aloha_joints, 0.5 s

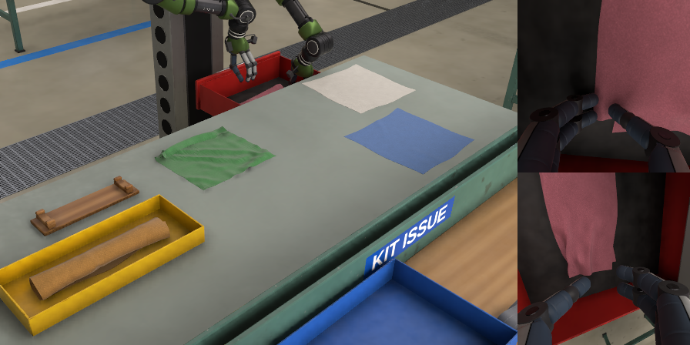R joints -75 -16 90 18 -80 72, 162 23 791, 37 -1 -93, 93 -1 37, 31, tips 0 -25 146, 12 23 146, -12 23 147. L joints 2 -7 57 0 -91 -1, 244 227 679, -1 0 -100, -100 -2 1, 12, tips 0 14 146, 12 -15 147, -12 -15 147. Torso joints 782. Base. Camera 1650 -1385 1724, -59 59 -54, 70 72 2
[0.032, -0.116, 1.003, -0.006, -1.589, -0.012, 0.09, 0.000, 0.014, 0.146, 0.012, -0.015, 0.147, -0.012, -0.015, 0.147, -1.312, -0.277, 1.575, 0.313, -1.391, 1.251, 0.24, 0.000, -0.025, 0.146, 0.012, 0.023, 0.146, -0.012, 0.023, 0.147, 0.782, 0.000, 0.000, 0.000]

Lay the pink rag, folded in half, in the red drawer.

[0.033, -0.107, 0.983, -0.007, -1.578, -0.012, 0.00, 0.000, 0.005, 0.146, 0.012, -0.004, 0.147, -0.012, -0.004, 0.147, -1.312, -0.277, 1.575, 0.313, -1.391, 1.251, 0.25, 0.000, -0.025, 0.146, 0.012, 0.023, 0.146, -0.012, 0.023, 0.146, 0.782, 0.000, 0.000, 0.000]
